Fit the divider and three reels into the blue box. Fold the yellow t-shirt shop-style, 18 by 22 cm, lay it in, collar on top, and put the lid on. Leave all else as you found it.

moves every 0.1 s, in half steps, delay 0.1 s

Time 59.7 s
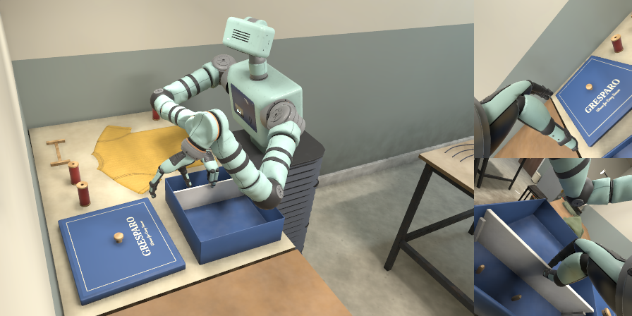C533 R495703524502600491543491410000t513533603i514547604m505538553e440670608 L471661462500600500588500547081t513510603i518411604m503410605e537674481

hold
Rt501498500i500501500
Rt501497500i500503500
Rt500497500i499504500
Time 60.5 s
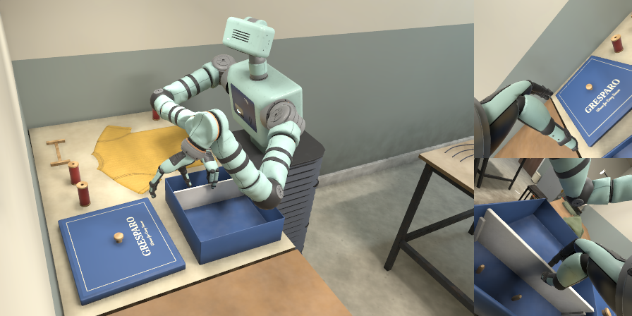C533 R495703524502600491543491410006t513527603i513553605m505537555e440670608 L471661462500600500588500547081t513510603i518411604m503410605e537674481

Rt500496501i500503500m500500504
hold
Rt500499500m500499503
Rt500499500i500501500m500500502
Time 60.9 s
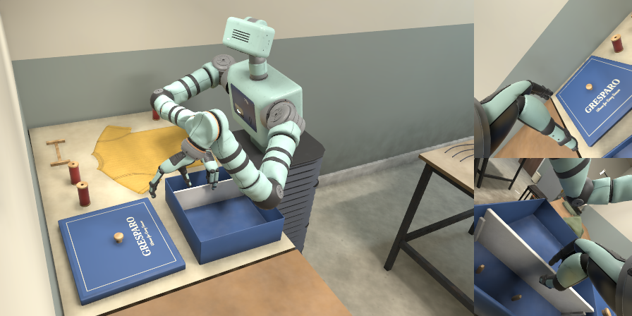C533 R495703524502600491543491410013t513521605i513557605m505536560e440670608 L471661462500600500588500547081t513510603i518411604m503410605e537674481

R499484504t500498500i500502500
R499468504i500501500m500501501
R498462506t500497500i500503500
R496460505t500499500i500501500m500501501
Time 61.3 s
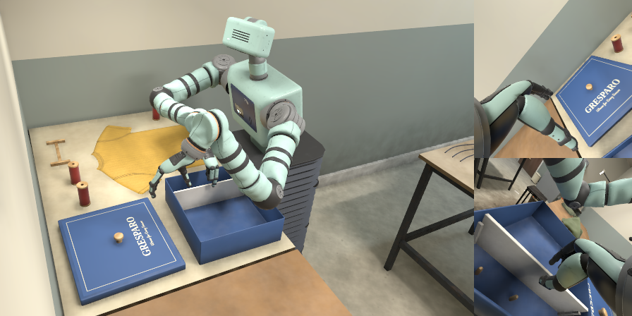C533 R494699525502600491543491410015t513520605i513559605m505536562e440668608 L471661462500600500588500547081t513510603i518411604m503410605e537674481

R496458505t500497500i500503500
R498460506t500497500
R499474504
R501488504
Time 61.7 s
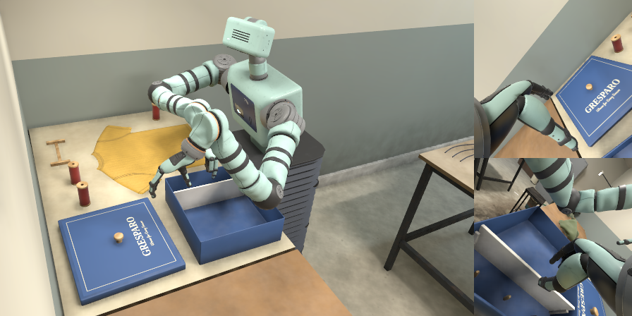C533 R493692525502600491543491410019t513517605i513562605m505537562e439662608 L471661462500600500588500547081t513510603i518411604m503410605e537674481

hold
hold
R495492503502504501500t500499500i500501500
R489488503502510501500t500498500i500502500
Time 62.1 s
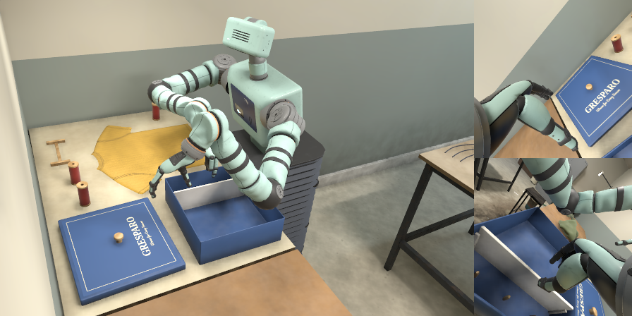C533 R493691525502600491543491410021t513516604i513562605m505537562e439661608 L471661462500600500588500547081t513510603i518411604m503410605e537674481

R486486506500512500500
R483484507500512500500t500498500i500502500
R477482507500514500500t500498500i500502500
R472482508500514500500t500498500i500502500
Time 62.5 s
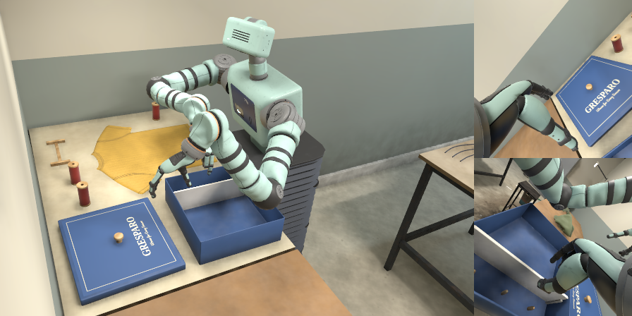C533 R489688526501600492534492406024t512514604i513565605m505537562e437658609 L471661462500600500588500547081t513510603i518411604m503410605e537674481

R467482511503514499500t501498500i500502500
R460482513503516499500t501498500i500502500 L499496504
R456484514500518500500t500497500i500503500 L486496510e491496501
R449484516500520500500i500502500 L474498517500502500500t500499500e487490500
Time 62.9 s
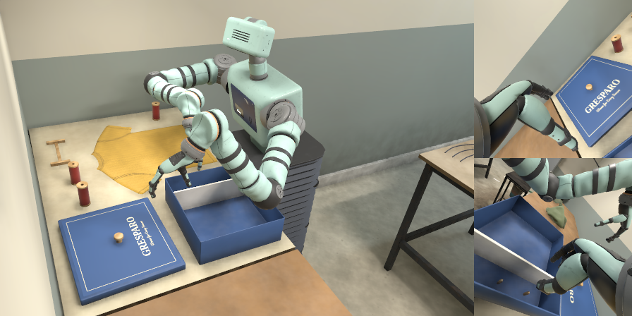C533 R481685528501600493522492403027t513512604i513567605m505537562e434655613 L470661462500600500588500547081t513510603i518411604m503410605e537674481

R442482518502520501500t500497500i500503500 L464500522500504500500t500495501i500503501m500502500e475494505
R436484518502520501500 L459500525500504500500t500499501i500502501
R429486520502520501500t500496500i500503500 L454502526499504502500
R425486521502522501500t500497500 L451504529499504502500t499500500i500501500m500502500
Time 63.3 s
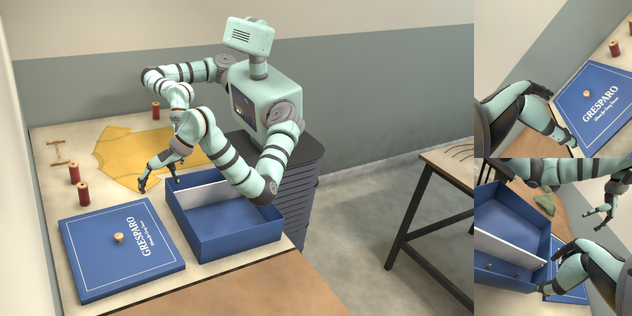C533 R469682531500600493508493401031t513509605i513570605m505537562e430652620 L463662466500600500589499545081t513508604i518413605m503412605e532672481

R420488521503522499500t500496500i500504500 L449504530500504500500t500499500
R415490524503522499500i500502500 L446506533500506500500t500498501i500501500m500502500e446508525
R411492525502524501500t500496500i500504500 L443508537499506502500t500495501i500501500m500502500e443512528
R409494522500524500500 L440510538497506501500t500498500i500498499m500502500e447508530
